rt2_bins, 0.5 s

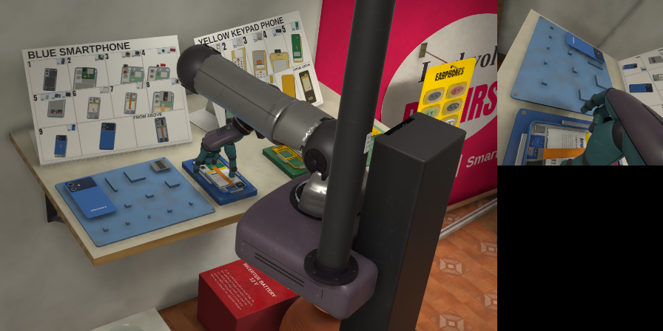R 525 -199 35, 3 5 -100, 63 77 6, 52, tips 13 2 125, 15 94 126, 7 43 74, -10 40 66, -21 39 60. Base. Camera -525 971 1042, 53 -66 -53, -75 -66 7

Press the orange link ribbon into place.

0 127 126 136 124 131 57 110 129 130 129 128 128 128 128 128 128 128 128 128 128 128 128 128 128 128
